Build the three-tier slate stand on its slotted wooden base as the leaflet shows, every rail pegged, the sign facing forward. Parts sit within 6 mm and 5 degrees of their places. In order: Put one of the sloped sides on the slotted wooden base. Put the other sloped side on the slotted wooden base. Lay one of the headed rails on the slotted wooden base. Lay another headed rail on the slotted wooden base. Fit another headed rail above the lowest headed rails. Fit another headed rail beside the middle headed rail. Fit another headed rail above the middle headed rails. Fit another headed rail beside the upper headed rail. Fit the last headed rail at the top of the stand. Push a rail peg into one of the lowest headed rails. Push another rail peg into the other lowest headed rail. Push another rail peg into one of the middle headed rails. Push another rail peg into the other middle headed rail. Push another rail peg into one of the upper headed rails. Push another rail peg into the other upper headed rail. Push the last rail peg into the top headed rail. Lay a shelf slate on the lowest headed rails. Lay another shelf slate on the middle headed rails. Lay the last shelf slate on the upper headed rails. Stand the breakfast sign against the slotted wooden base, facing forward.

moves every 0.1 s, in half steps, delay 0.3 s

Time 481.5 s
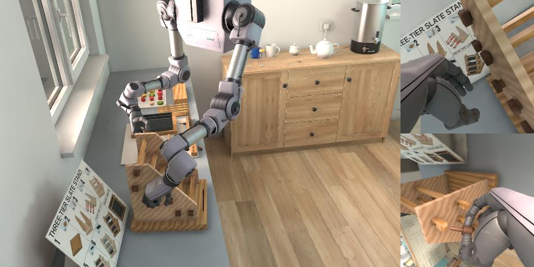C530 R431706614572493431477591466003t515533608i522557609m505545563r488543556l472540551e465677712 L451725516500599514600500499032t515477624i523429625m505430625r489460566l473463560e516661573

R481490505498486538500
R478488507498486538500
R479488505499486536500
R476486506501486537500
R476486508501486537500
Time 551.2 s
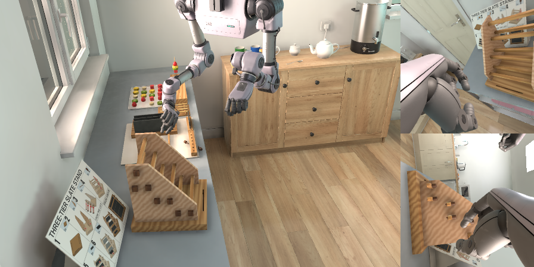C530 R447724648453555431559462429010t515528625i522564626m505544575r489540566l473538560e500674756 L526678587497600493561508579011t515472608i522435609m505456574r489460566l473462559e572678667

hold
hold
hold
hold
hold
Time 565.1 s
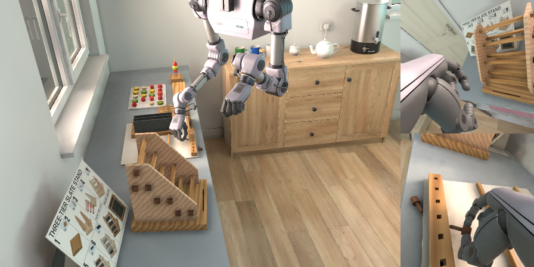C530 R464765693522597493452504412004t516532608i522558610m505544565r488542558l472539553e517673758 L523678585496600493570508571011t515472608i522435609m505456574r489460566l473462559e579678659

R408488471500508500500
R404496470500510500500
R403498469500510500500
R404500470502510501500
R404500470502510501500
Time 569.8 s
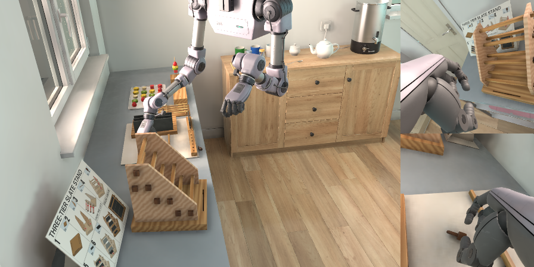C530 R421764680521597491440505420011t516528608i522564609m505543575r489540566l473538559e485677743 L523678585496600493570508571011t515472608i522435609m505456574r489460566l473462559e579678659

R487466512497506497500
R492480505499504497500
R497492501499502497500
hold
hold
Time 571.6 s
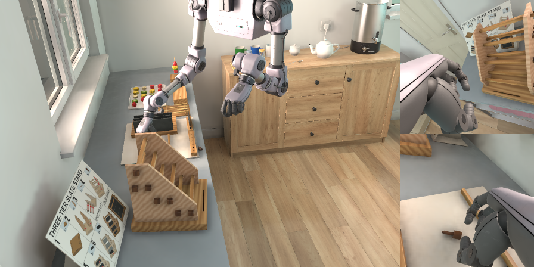C530 R420764681523596485431506428011t516528608i522564609m505543575r489540566l473538559e485677745 L523678585496600493570508571011t515472608i522435609m505456574r489460566l473462559e579678659

hold
R500500500
hold
Rt500503500i500499500 L499502502
R502502501t500507500i500495500 L497512518507500503500
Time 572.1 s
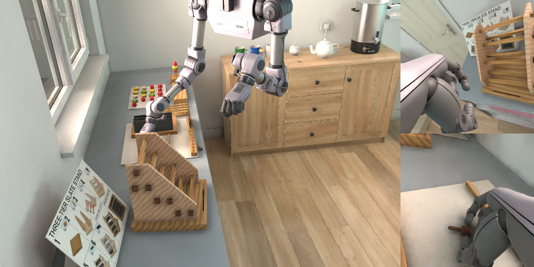C530 R421770680522596485430505429011t516528608i522564609m505543575r489540566l473538559e484677740 L523678585496600493570508571011t515472608i522435609m505456574r489460566l473462559e579678659

R502506501t500506500 L494524538516500504500
Ri500495500 L492538559523500507500
Rt500499500i500498500 L490548576531500508500
Rt500499499i500498499m500500499 L494552583535498509500
Rt500501498i500497498m500500497r500500497l500500497 L498554585535498509500
Rt500501499i500499499 L503554582534500511500
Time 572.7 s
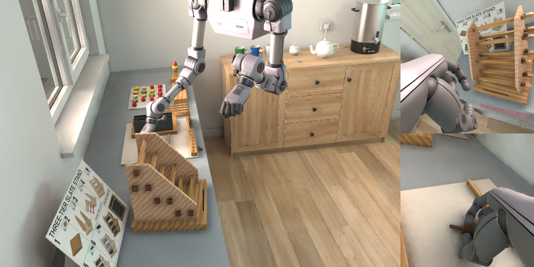C530 R422771680522596485430505429003t516534608i522560609m505543575r489540566l473538559e484677740 L522681590494600500570504572011t515472608i522435609m505456574r489460566l473462559e578678665

Rt500502500i500498500m500500497r500500497 L505556583535500509500
Rm500500497r500500497l500500498 L509556583535498509500
Rm500500497r500501498l500501498 L511558583535498509500
Rt501503499i500498499r500501498 L518558582535500509500
L520558583536500512500
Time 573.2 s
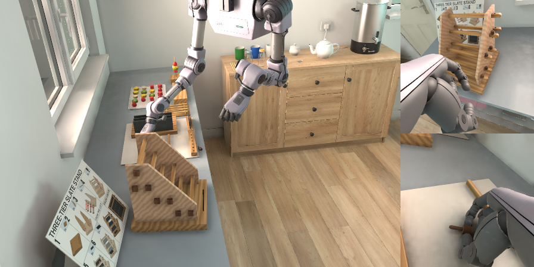C530 R422771680522597486430505429003t515533608i522559609m505543572r489540563l473538557e484677740 L521695613485594530569488571011t515472608i522435609m505456574r489460566l473462559e584675682

Ri500497499 L524556582534500511500
R500498500 L529558582535498509500
R500488500 L532558579535498509500
R502478501 L532554574532498510500
R502474501 L527544559525500507500
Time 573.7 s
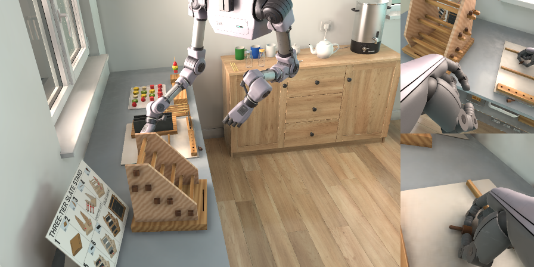C530 R422771680522596485430505429003t516533608i522559609m505543569r488541560l473539555e484677740 L525711639477576560571471564011t515472608i522435609m505456574r489460566l473462559e600668692

R500472500 L519530539518500505500
R498460499499502497500 L510514519
R506452500497504492500 L504504506
R518464503493512485500 L499500502500500500500
R531482503490518475500
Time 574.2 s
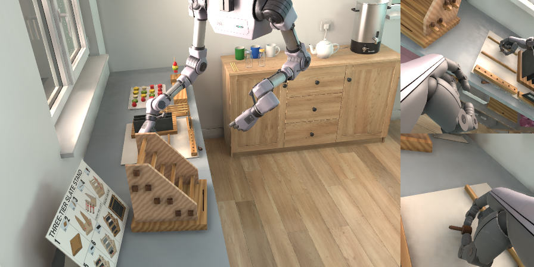C530 R422765680522597486430505429003t516533608i522558610m505543569r488541560l473539555e487678743 L532723657471556577573460556011t515472608i522435609m505456574r489460566l473462559e612662694

R538494502488522470500
R537496504486524469500
R537496504488524470500
R537496504490522470500
R535494503489522468500
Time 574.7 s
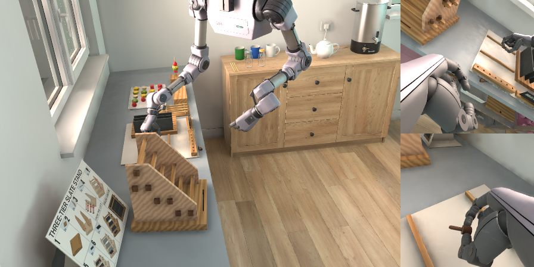C530 R427758680533592478424512436003t516533608i522558610m505543569r488541560l473539555e490677749 L532723657471556578573460556011t515472608i522435609m505456574r489460566l473462559e613662694

R535492505489522468500
R533490504491522469500
R535492503491522469500
R533490502491522469500
R532488506491520469500
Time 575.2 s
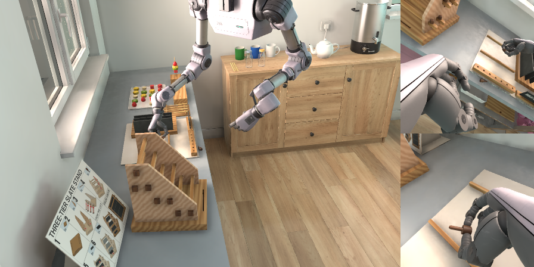C530 R438755680551575458417530453003t516533608i522558610m505543569r488541560l473539555e493676755 L532723657471556578573460556011t515472608i522435609m505456574r489460566l473462559e613662694

R530488505491520469500
R530488505491520467500
R530486505493520467500
R530486505493520467500
R530486505493520467500
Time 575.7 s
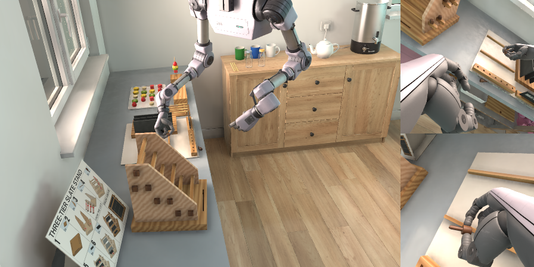C530 R446752681560557443420548464003t516533608i522558610m505543569r488541560l473539555e497675761 L532723657471556578573460556011t515472608i522435609m505456574r489460566l473462559e613662694

R528486506494520466500t500502500i500497498
R526484506494520466500
R528484506494518466500
R528482506494518466500
R525482507496518466500
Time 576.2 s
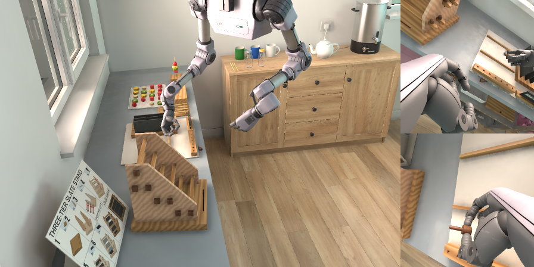C530 R455747682561532427434571476003t516533608i522558610m505543569r488541560l473539555e500673766 L532723657471556578573460556011t515472608i522435609m505456574r489460566l473462559e613662694

R525482507496518466500
R525482507495518464500
R522482509496516464500
R522482509496516464500
R522482509496516466500
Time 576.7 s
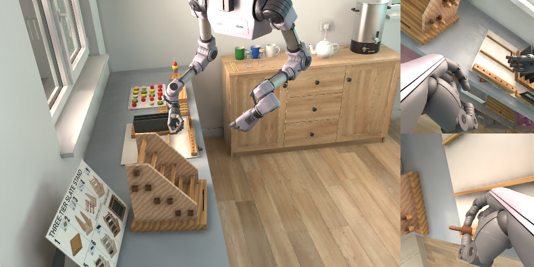C530 R462742683553510416456588482003t515533609i522558609m505543569r488541560l473539555e503671772 L532723657471556578573460556011t515472608i522435609m505456574r489460566l473462559e613662694

R522482509496514466500
R521482508496514464500
R521482508497514463500
R520480510497514463500
R520480510497514463500
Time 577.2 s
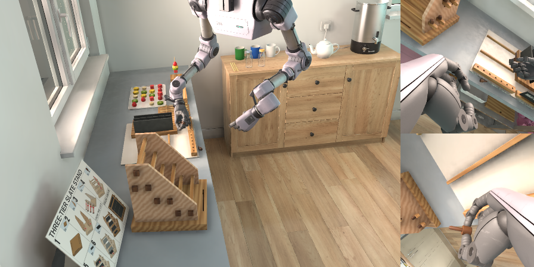C530 R468736685540492409483597484003t515533609i522558609m505543569r488541560l473539555e505668777 L532723657471556578573460556011t515472608i522435609m505456574r489460566l473462559e613662694

R520482510496514464500
R518482509496512464500
R517480511499512463500
R517480511499512463500 L500500500
R519480512497510463500
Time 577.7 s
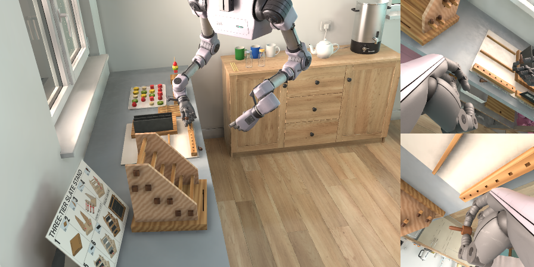C530 R472730687522478405515597481003t515533609i522558609m505543569r488541560l473539555e506664783 L532723657471556578573460556011t515472608i522435609m505456574r489460566l473462559e613662694

R517480511497510463500
R517480511497510463500
R519480512497510463500
R517480511497508463500
R515480512497508463500
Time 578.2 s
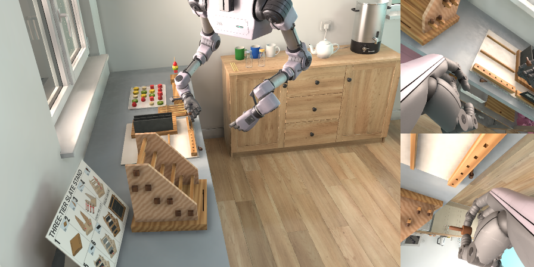C530 R476725690503473404545586477003t515533609i522558609m505543569r488541560l473539555e507661788 L532723657471556578573460556011t515472608i522435609m505456574r489460566l473462559e613662694

R515480512499508463500
R515480512499508463500
R517478513498508461500t501503499i500498500
R515478512498506461500
R515478512497506463500
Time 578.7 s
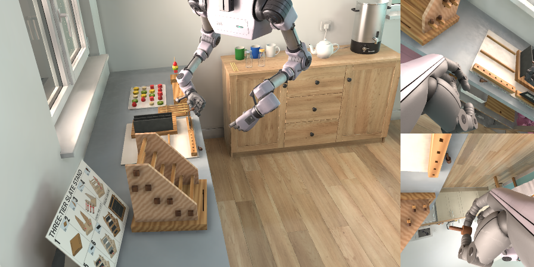C530 R480720693485474405569566471003t515533609i522558609m505543569r488541560l473539555e508657792 L532723657471556578573460556011t515472608i522435609m505456574r489460566l473462559e613662694

R513478511497506463500
R514480514497506463500
R512480513497506463500
R514478514496504460500
R513478511497504463500
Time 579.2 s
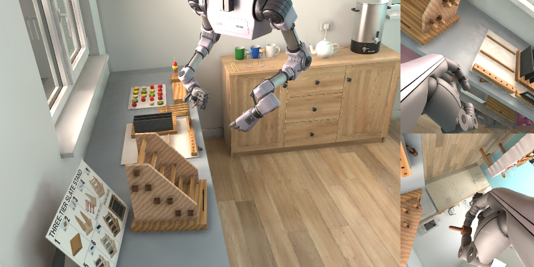C530 R483714696470481407586537465003t515533609i522558610m505543569r488541560l473539555e509652797 L532723657471556578573460556011t515472608i522435609m505456574r489460566l473462559e613662694

R508486507498502478500
hold
R498500499
hold
R499498502499500497500
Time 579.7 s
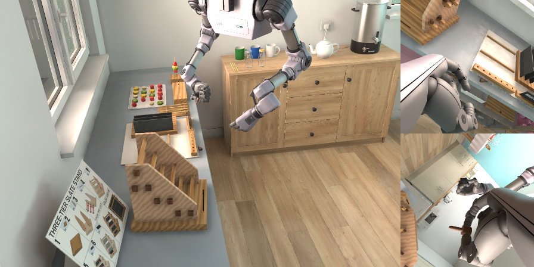C530 R486709699462490408592509461003t515533609i522558610m505543569r488541560l473539555e509649801 L532723657471556578573460556011t515472608i522435609m505456574r489460566l473462559e613662694

R504490506498502484500
R509484510498502471500
R510480512498502467500
R509482510497502469500
R504490506498502482500
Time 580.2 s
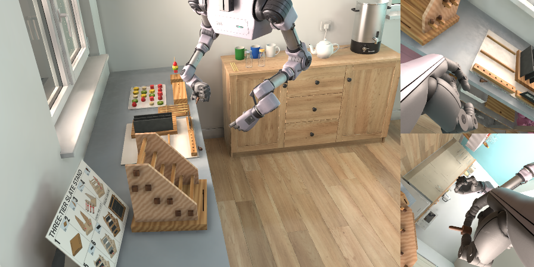C530 R486708700461490408592504460003t515533609i522558610m505543569r488541560l473539555e508648801 L532723657471556578573460556011t515472608i522435609m505456574r489460566l473462559e613662694

hold
hold
hold
B502499503
B508495511
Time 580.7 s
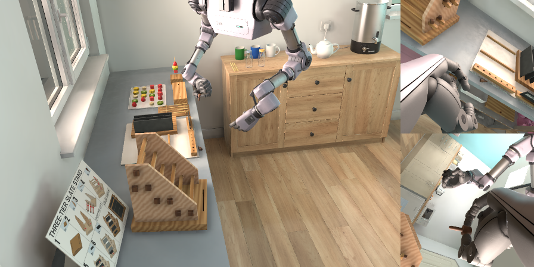C530 R488705702458498409590484459003t515533609i522558610m505543569r488541560l473539555e509646803 L532723657471556578573460556011t515472608i522435609m505456574r489460566l473462559e613662694

B517489523
B527483536
B537478548
B544474557
B549471564
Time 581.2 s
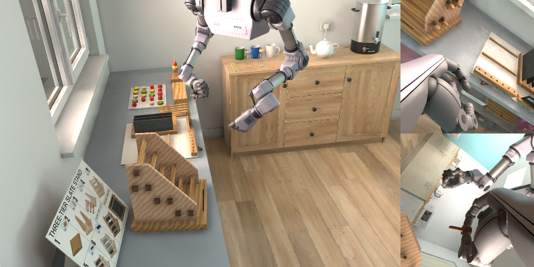C530 R485705699461498408591484462003t515533609i522558610m505543569r488541560l473539555e502646801 L531723656469556577571460558011t515472608i522435609m505456574r489460566l473462559e610662695

B555468571
B558467574
B560466578
B559467577
B558467575
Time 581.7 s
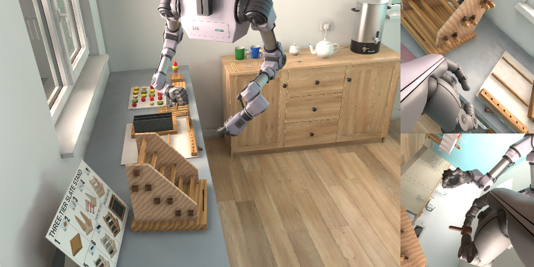C530 R461705678481498402597485482003t515533609i522558610m505543569r488541560l473539555e456646781 L515723646453556569557460572011t515472608i522435609m505456574r489460566l473462559e584662701

B553469569
B549472564
R502500501 B542476556
B534480546
B526484535
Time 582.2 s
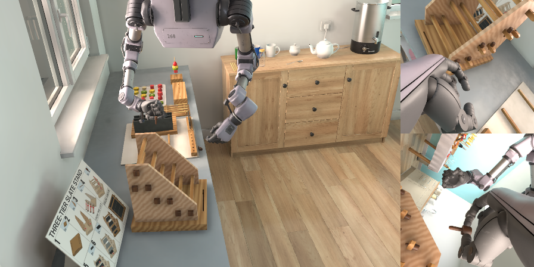C530 R436705641512497401598485512003t515533609i522558610m505543569r488541560l473539555e405646742 L497723626434556551533460586011t515472608i522435609m505456574r489460566l473462559e550662700

B518489523
B508494511
hold
hold
hold
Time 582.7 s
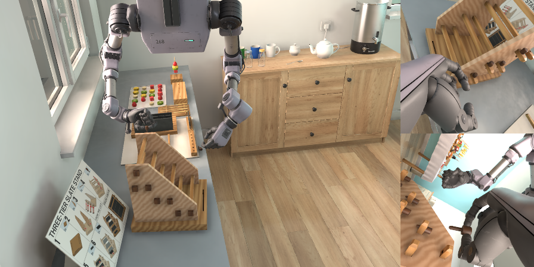C530 R429705621525497403595485526003t515533609i522558610m505543569r488541560l473539555e382646714 L492723615428556542521460589011t515472608i522435609m505456574r489460566l473462559e532662695

hold
hold
hold
R500500478
R498500454
R499498431
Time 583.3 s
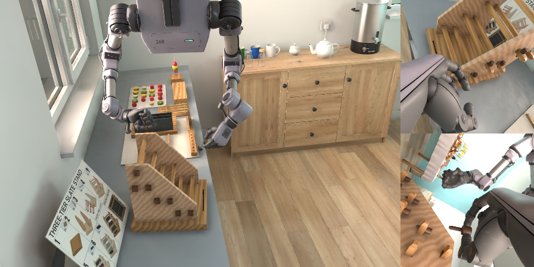C530 R430705622525498403595485525003t515533609i522558610m505543569r488541560l473539555e381646713 L492723616428556542521460589011t515472608i522435609m505456574r489460566l473462559e531662695

R498498420
R499498429
R500500451
R499500474
hold
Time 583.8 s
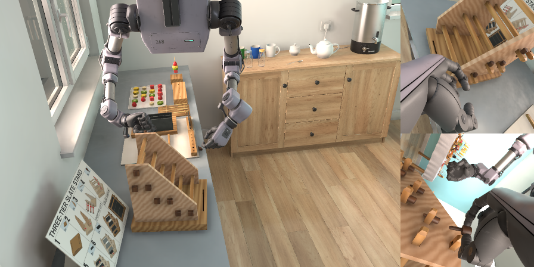C530 R429705611526497403595485526003t515533609i522558610m505543569r488541560l473539555e382652707 L492723616428556542521460589011t515472608i522435609m505456574r489460566l473462559e531662695

hold
hold
hold
R501508492
R501518485499500502500
R503520482499500504500
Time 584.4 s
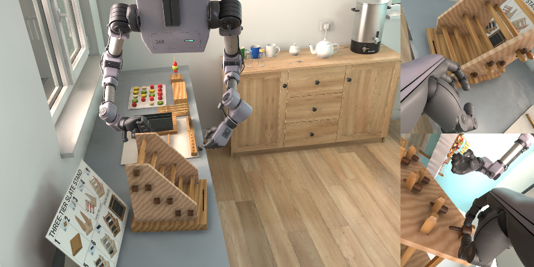C530 R429705602525498403595485526003t515533609i522558610m505543569r488541560l473539555e383655704 L492723616428556542521460589011t515472608i522435609m505456574r489460566l473462559e531662695

R501518485
R500510494
hold
hold
hold
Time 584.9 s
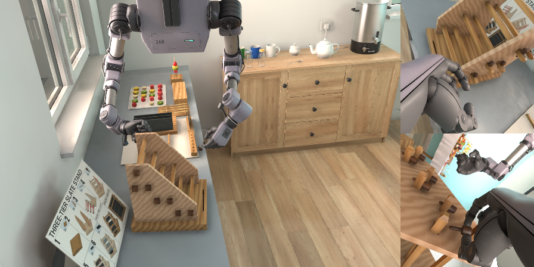C530 R430709599525497403596486526003t515533609i522558610m505543569r488541560l473539555e386659701 L492723616428556542521460589011t515472608i522435609m505456574r489460566l473462559e531662695

R499504497
R497506497499500502500
R500506496
R499506497
hold
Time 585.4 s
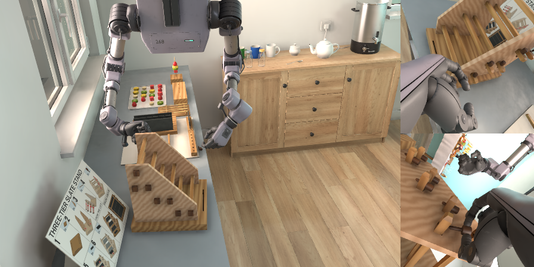C530 R429710599526497403596486526003t515533609i522558610m505543569r488541560l473539555e386659700 L492723616428556542521460589011t515472608i522435609m505456574r489460566l473462559e531662695

R500502500
hold
hold
R498510493
R498520489
R499522491504500500500
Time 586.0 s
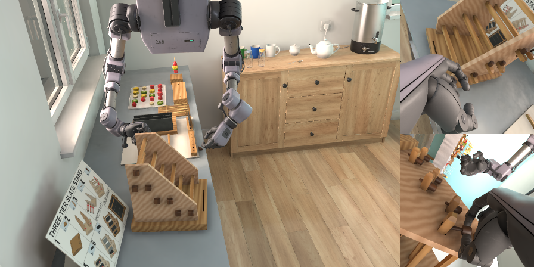C530 R429711598526497403596487526003t515533609i522558610m505543569r488541560l473539555e386660700 L492723616428556542521460589011t515472608i522435609m505456574r489460566l473462559e531662695

R498520495511500500500
R498514499
hold
hold
hold
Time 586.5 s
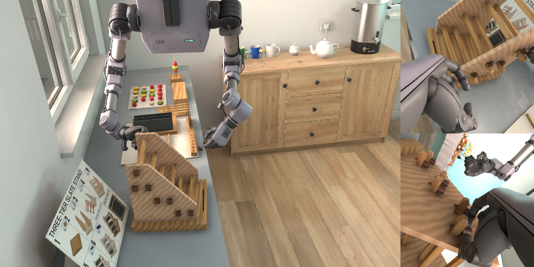C530 R429715596525501403596486525003t515533609i522558610m505543569r488541560l473539555e388662697 L492723616428556542521460589011t515472608i522435609m505456574r489460566l473462559e531662695

hold
Rt500501499i500499499
Rt500501500i500499500
Rt500499500i500501500
hold
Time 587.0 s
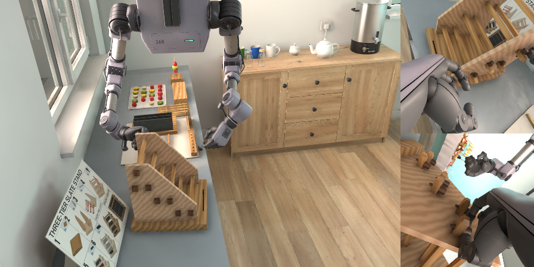C530 R429716596525502403596486525003t515533609i522558610m505543569r488541560l473539555e388662697 L492723616428556542521460589011t515472608i522435609m505456574r489460566l473462559e531662695

Rt500498500i500502500
Ri500502500
Rt500496500i500504500
Rt500498500m500500502r500499502l500499502
Rm500500504r500499504l500499503
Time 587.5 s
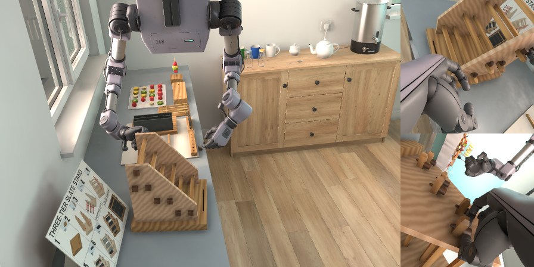C530 R429716596525502403596486525005t515531609i522560610m505543569r488541560l473539555e388662697 L492723616428556542521460589011t515472608i522435609m505456574r489460566l473462559e531662695

Rm500500504r500499504l500499504
Rm500500503r500500503
Rr500500502
Rm500500501l500500501
hold
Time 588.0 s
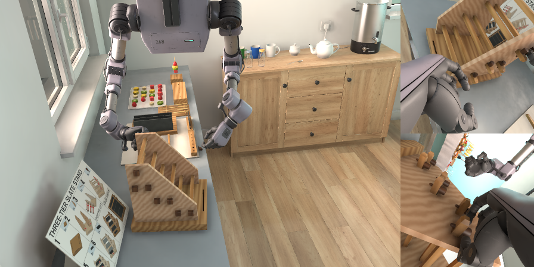C530 R429716596525502403596486525009t515529609i522563610m505543573r489540565l473538559e388662697 L492723616428556542521460589011t515472608i522435609m505456574r489460566l473462559e531662695

R499500508
R497500520
R492500531
R492500538
R492500538
R493500534
R495500524
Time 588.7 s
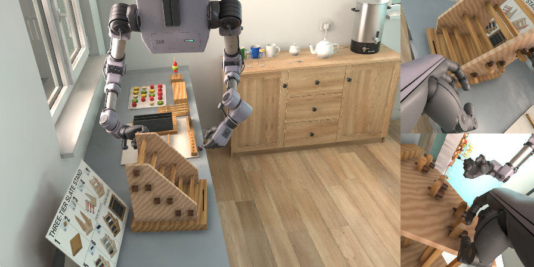C530 R428716600525502403596486525009t515529609i522563610m505543574r489540566l473538559e387660699 L492723616428556542521460589011t515472608i522435609m505456574r489460566l473462559e531662695

R498500512
hold
hold
hold
Rt500499501i500502502
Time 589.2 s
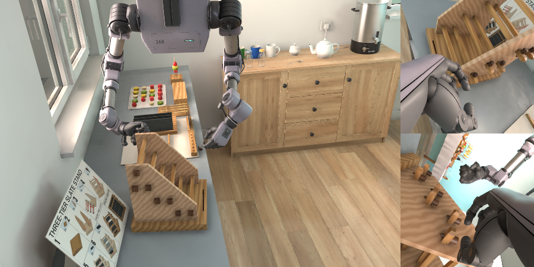C530 R427716607525502403596486525009t515529609i522563610m505543574r489540566l473538559e384657703 L492723616428556542521460589011t515472608i522435609m505456574r489460566l473462559e531662695

Rt500493508i501510510
Rt500479515i502525516
Rt500468514i503534512
Rt500468506i502529504
hold
Rt500490498i500506499
hold
